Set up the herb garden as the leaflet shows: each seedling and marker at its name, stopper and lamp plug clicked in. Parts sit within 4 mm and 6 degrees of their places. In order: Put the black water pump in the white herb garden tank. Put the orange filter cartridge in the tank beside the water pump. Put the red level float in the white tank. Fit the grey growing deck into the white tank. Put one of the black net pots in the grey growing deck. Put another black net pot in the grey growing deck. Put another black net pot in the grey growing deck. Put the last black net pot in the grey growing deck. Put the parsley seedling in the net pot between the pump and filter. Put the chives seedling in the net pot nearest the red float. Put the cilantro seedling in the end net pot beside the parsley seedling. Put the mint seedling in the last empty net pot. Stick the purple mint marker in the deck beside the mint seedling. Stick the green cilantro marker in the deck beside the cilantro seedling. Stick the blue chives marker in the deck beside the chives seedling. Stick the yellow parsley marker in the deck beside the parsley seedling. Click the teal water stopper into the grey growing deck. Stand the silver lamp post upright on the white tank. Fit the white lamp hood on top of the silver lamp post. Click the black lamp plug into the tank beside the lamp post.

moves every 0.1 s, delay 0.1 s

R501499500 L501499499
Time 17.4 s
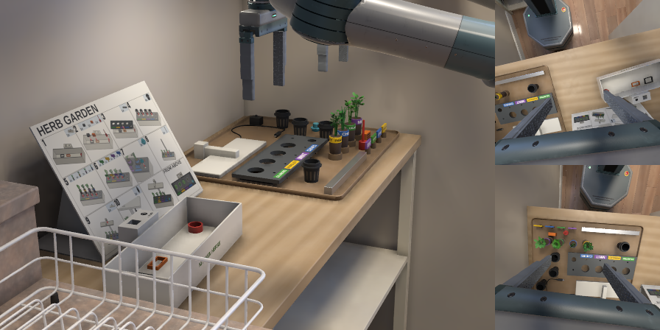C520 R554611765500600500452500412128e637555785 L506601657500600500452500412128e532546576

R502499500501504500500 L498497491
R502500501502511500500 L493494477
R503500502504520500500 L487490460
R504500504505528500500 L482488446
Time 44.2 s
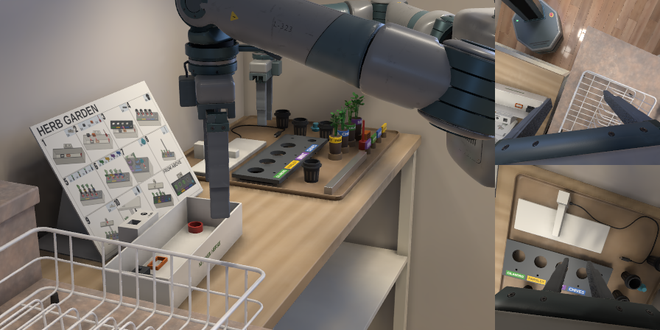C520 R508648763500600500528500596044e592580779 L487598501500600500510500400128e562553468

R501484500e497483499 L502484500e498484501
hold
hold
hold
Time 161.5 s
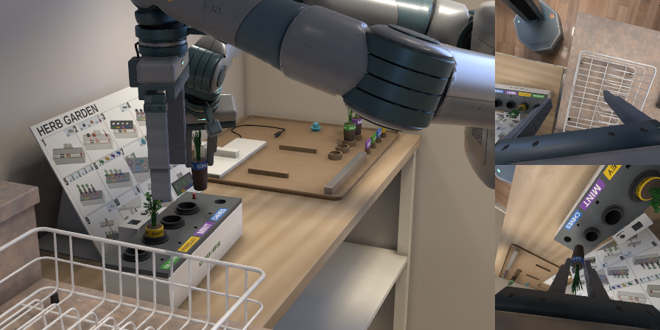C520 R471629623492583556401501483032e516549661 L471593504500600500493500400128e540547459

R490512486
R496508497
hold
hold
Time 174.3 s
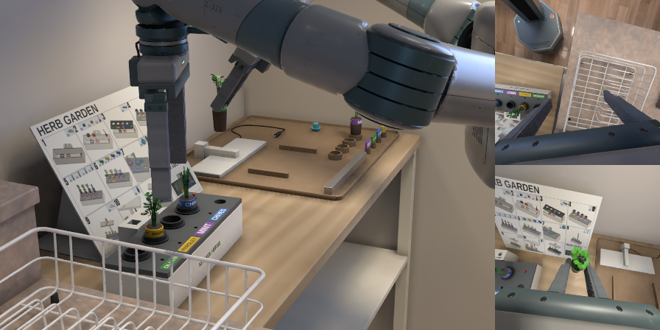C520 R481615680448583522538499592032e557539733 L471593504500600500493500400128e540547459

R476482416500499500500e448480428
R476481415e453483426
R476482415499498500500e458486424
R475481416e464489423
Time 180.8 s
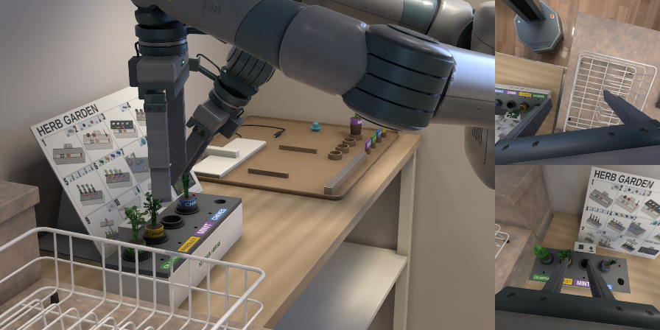C520 R465624593447583519534501594045e519540655 L471593504500600500493500400128e540547459

R529502584501502499500
R529503585e521495576
R529503585e526497576
R528503585e531499576
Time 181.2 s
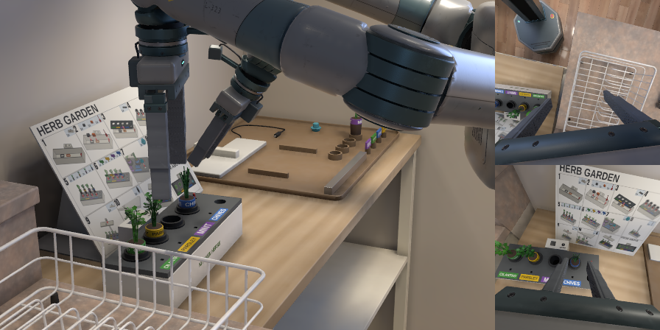C520 R473624617447583519535500594045e524537681 L471593504500600500493500400128e540547459

R529503585e537502577
R529502585500501500500e543505577
R529502584e549508576
R529502584500502500500e555512574
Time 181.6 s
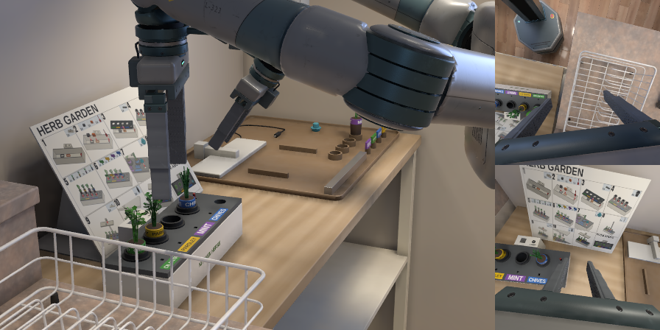C520 R482625644447583520536500593045e536536707 L471593504500600500493500400128e540547459

R528502583e561515571
R529502583e568519568
R529502583e575523565
R530502583501501499500e580527560
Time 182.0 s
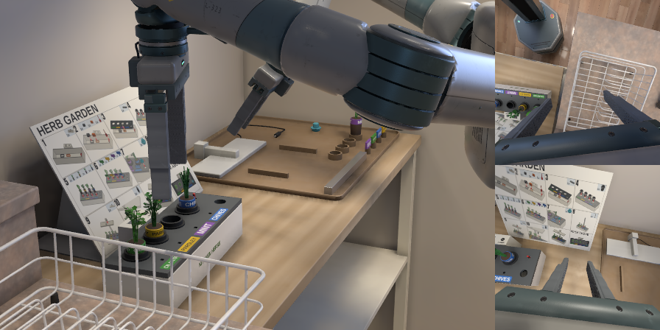C520 R492626675447583520537501593045e556540733 L471593504500600500493500400128e540547459

R531502582e585535555
R534502581e590539547
R537502579500501500500
R539503576
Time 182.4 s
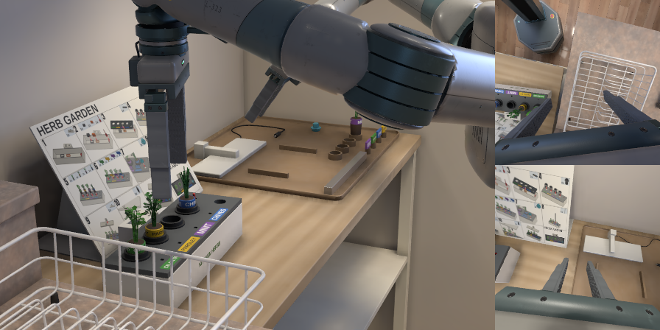C520 R502627703448583521537500593045e585551752 L471593504500600500493500400128e540547459

R541503573500502500500
R544502572
R547502572501502500500e587561501
R551502571e585557492
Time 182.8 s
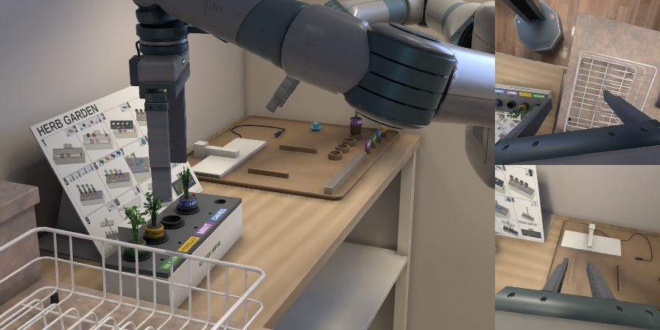C520 R515628727448583520538501592045e617572761 L471593504500600500493500400128e540547459

R555502570e579551484
R558501567e574550478
R560501564501501500500e567545474
R562502561e560538472
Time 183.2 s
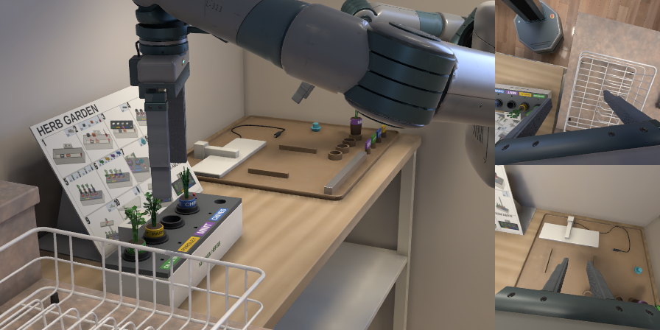C520 R530628747448583521539501592045e645591757 L471593504500600500493500400128e540547459

R564502559501502499500e555533471
R567501557e550527470
R568501554e547524469
R571503552e543519469
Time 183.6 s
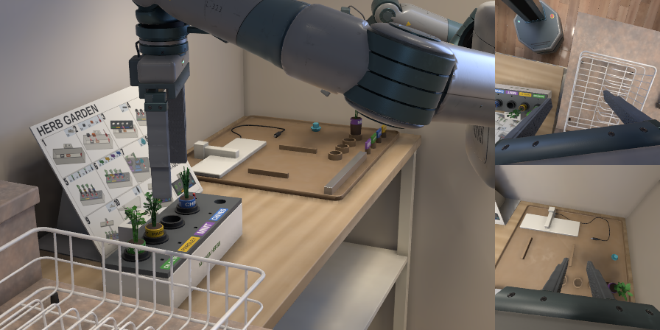C520 R554629770449583522540501592045e665603747 L471593504500600500493500400128e540547459

R571504550e540515470
R566510545501501500500e534513472
R558517539e527512475
R542527528e520513479
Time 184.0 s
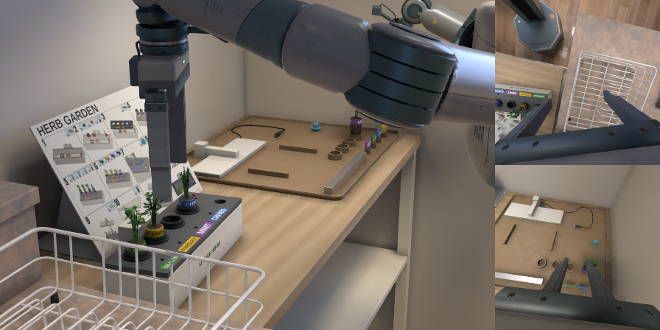C520 R576632786449583522540501592045e679609737 L471593504500600500493500400128e540547459

R527532517e512514484
R513526507
R505515502
R502504500500501500500
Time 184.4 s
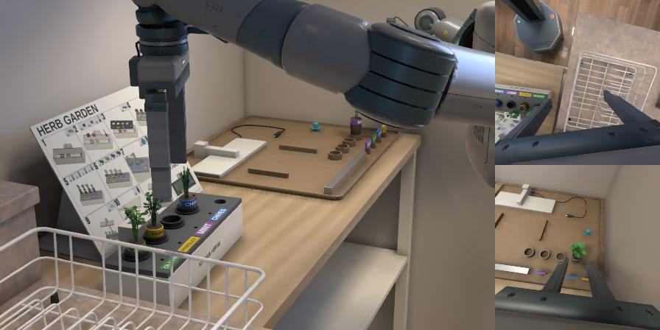C520 R585641792449583522541500591045e684614730 L471593504500600500493500400128e540547459

hold
hold
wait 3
R500499498
hold
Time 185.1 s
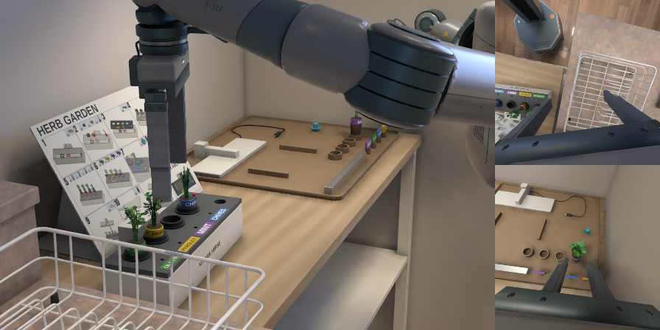C520 R585642792449583523541500591045e684614730 L471593504500600500493500400128e540547459

hold
hold
R495507501
R488516504501500500500
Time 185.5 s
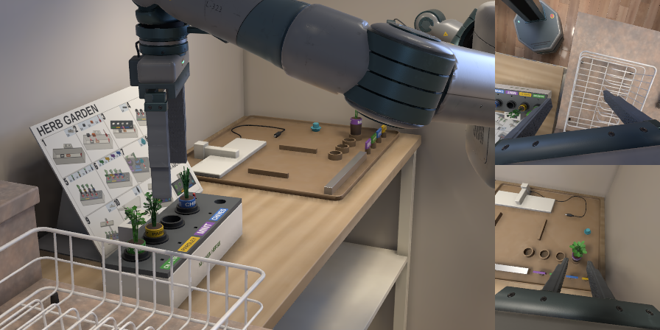C520 R585642792449583523541500591045e684614730 L471593504500600500493500400128e540547459

R482525507e487506507
R481528509e485508507
R482529508e484509507
R484527507500500500500e486508506
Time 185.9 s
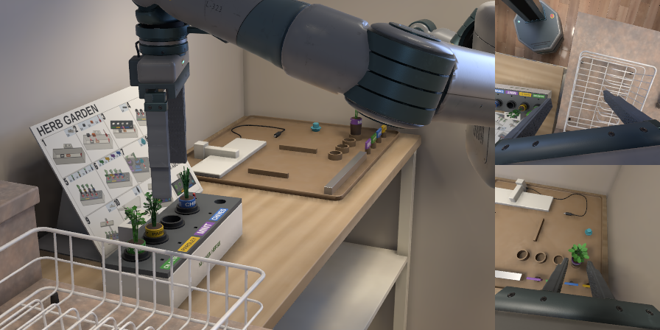C520 R580649794449583523541500591045e681616732 L471593504500600500493500400128e540547459

R487522505
R491515504
R495508502
hold
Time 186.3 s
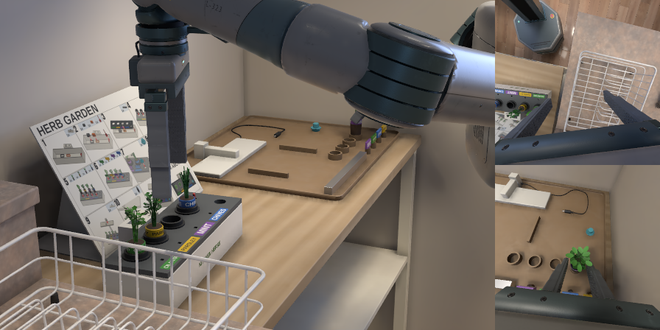C520 R575657796449583523541500591045e678618733 L471593504500600500493500400128e540547459

hold
hold
R501499499500500500484
hold
hold
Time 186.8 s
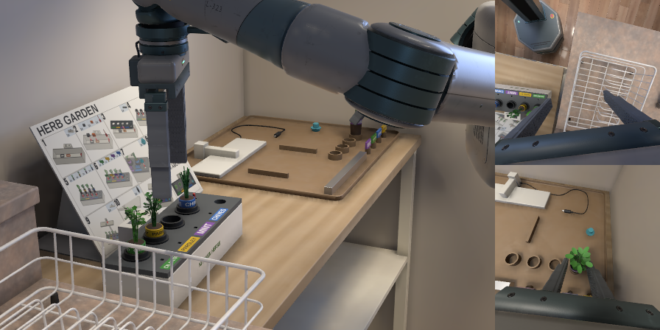C520 R574658796449583523541500591037e677618733 L471593504500600500493500400128e540547459

hold
hold
R501499500500500500496
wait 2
R500484499
R499469497e498490507
R492456489e495487510
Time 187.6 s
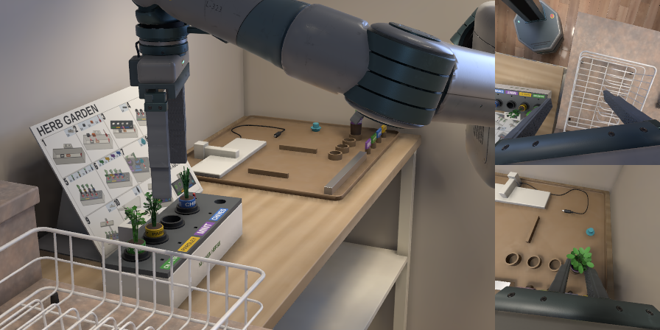C520 R574657796449583523541500591032e677618734 L471593504500600500493500400128e540547459

R484455479e492487512
R472458464e487486515
R462463453500499500500e484487517
R455470443e477486520
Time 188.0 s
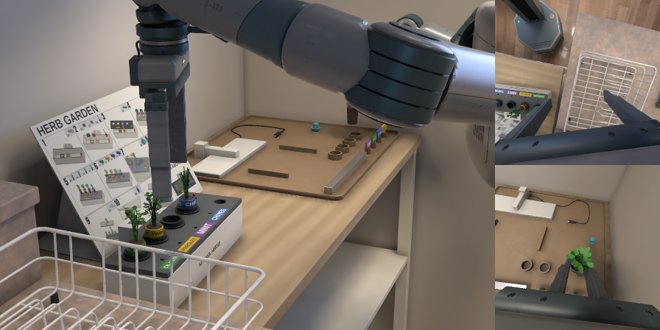C520 R571645792449583523541500591032e675614737 L471593504500600500493500400128e540547459

R450475437e472485523
R448479434e464481526
R448480433500498500500e458477529
R448480433e451470531
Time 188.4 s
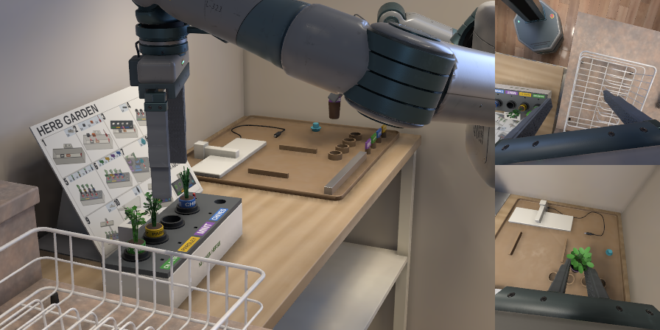C520 R556636774450583524541499591032e667609744 L471593504500600500493500400128e540547459

R448481433e444463532
R448480433499499501500e436456530
R449480432
R451480431499498501500
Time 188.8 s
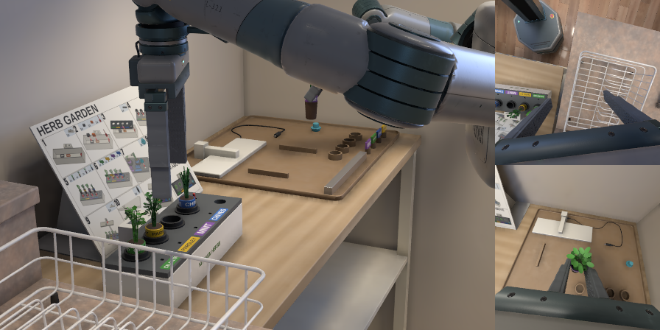C520 R536629750450583523540499592032e649597755 L471593504500600500493500400128e540547459

R452480430
R453481429
R454480429
R455480427499499500500e404427486
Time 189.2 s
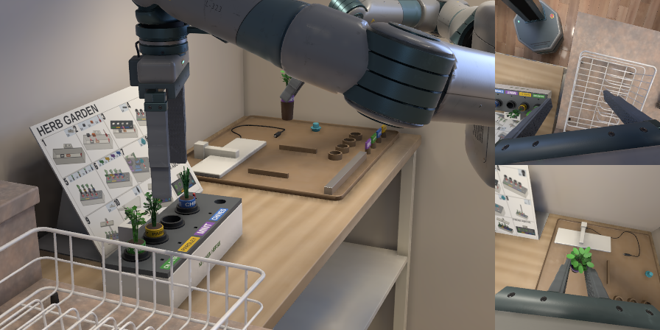C520 R522623730449583523539499592032e623576761 L471593504500600500493500400128e540547459

R456480427e405432476
R458480426499498500500e408435465
R460481425e412443458
R461480424e416450451
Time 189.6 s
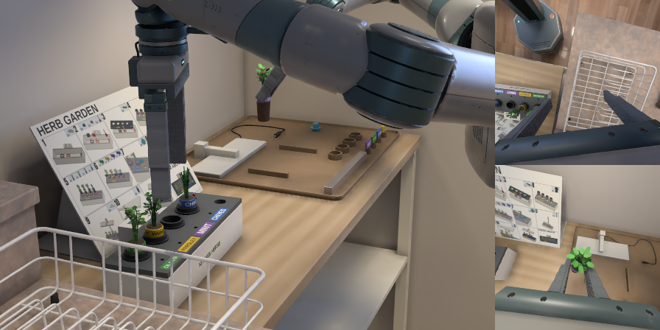C520 R506617707449583522539499592032e592553755 L471593504500600500493500400128e540547459

R462480424e421456445
R464480424500499501500e427462441
R465480423500498501500e433467437
R467480422e439471434
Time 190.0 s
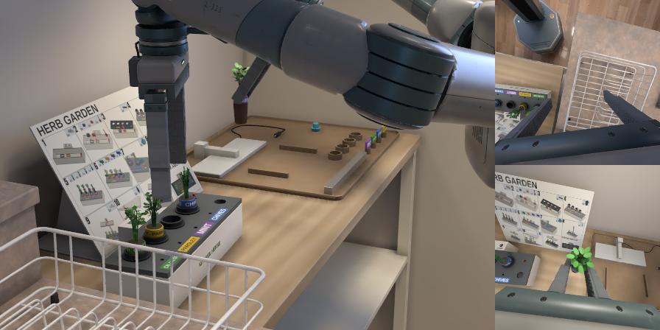C520 R491610679449583521538499593032e565536738 L471593504500600500493500400128e540547459

R468481421e444475431
R470483421499499500500e449480429
R470485421e454485428
R470489420499498500500e457491427
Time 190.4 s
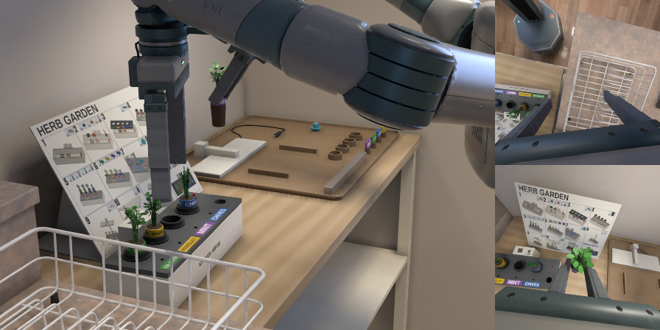C520 R480604653449583521537499593032e546527715 L471593504500600500493500400128e540547459

R470494420e460497425
R471502423e463504426
R472510427e467511429
R476520437e471518437
